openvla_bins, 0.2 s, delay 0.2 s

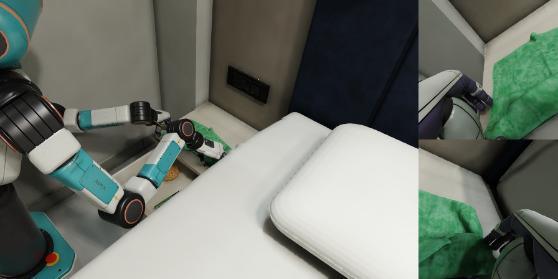R 18 87 1207, 4 72 69, 100 -9 3, 51, tips 15 15 122, 21 80 123, 4 80 123, -13 80 120, -28 82 106. L -184 -30 1318, 0 67 74, -40 68 -61, 50, tips 15 -15 122, 21 -80 123, 4 -80 123, -13 -81 120, -28 -82 106. Camera 1035, 4 -73 -69

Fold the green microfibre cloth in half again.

130 122 125 128 128 128 139 128 128 128 128 128 128 128 128 128 128 128 128 128 128 128 131 123 125 128 128 128 137 128 128 128 128 128 128 128 128 128 128 128 128 128 128 128
